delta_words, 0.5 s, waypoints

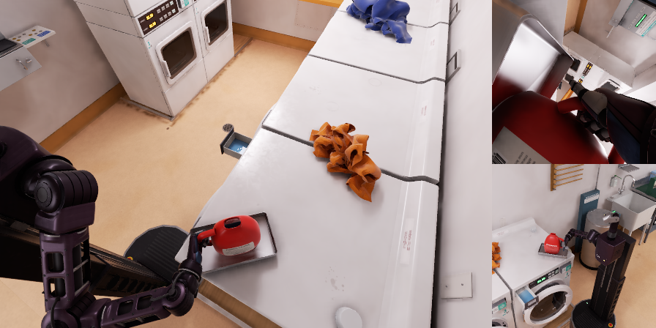R -109 703 197, 77 25 59, -62 8 78, 0, tips 55 81 66, 19 31 52, 4 30 46, -10 29 42, -23 28 48. Camera 805, -2 84 55, 100 2 0

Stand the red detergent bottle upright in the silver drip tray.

R right 1 up 1 tipright 1 open 1t499500501i500501498m501503500r500501498l499501498
